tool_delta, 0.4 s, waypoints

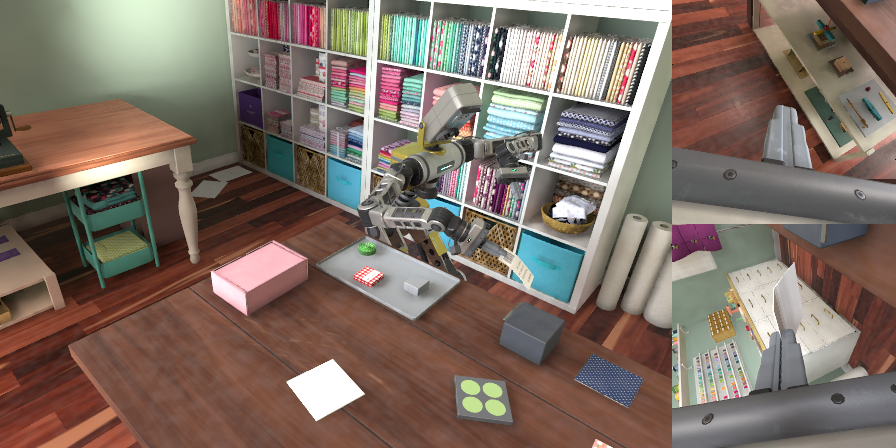R 507 774 1213, 87 37 -32, -34 93 16, 0. L 715 811 1675, 12 61 -78, -99 0 -15, 0. Base. Camera 962, 1 49 87, 100 -2 0

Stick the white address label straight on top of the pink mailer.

R400510464495479489501 L501500500500500500501 B500500500
